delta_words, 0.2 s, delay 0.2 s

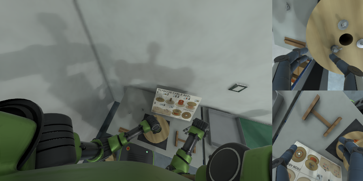R 464 845 181, 0 100 0, -90 0 -43, 112, tips 0 -65 145, 12 64 147, -12 64 147. L 114 881 175, -27 96 6, 94 27 -21, 56, tips 0 40 146, 12 -33 146, -12 -34 146. Base. Camera 1033, 0 83 56, 100 0 0

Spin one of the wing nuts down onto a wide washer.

R right 0 open 1t500500500i500500500m500500500 L left 3 away 26 tipaway 0 close 7t500493499i500500500m500501500 B500500500
